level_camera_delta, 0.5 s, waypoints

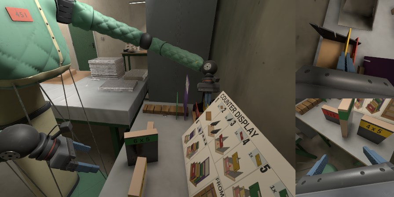R -216 392 339, 62 71 33, 57 -12 -81, 110. L 324 387 682, -9 88 -46, -98 0 20, 3. Base. Camera 500, -2 44 90, 100 4 0

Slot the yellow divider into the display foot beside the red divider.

L500521501500500500497 B500500500
